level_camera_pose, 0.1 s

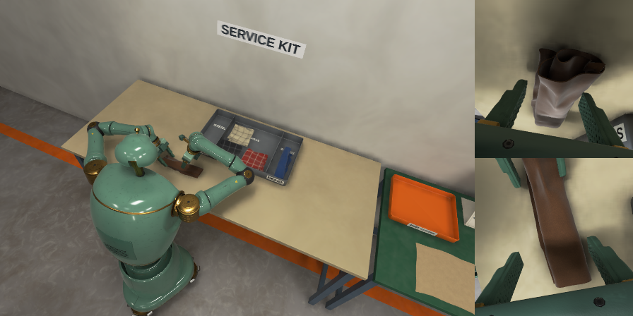R -195 1189 910, -32 94 13, 40 1 91, 80. L -311 1252 956, 50 84 -22, 41 0 91, 65. Base. Camera 1287, 5 78 62, 100 -7 0
R451797477468594513540501591080 L422813489550584478541500591065 B500500500

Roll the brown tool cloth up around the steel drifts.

L420812491551583477541500591084
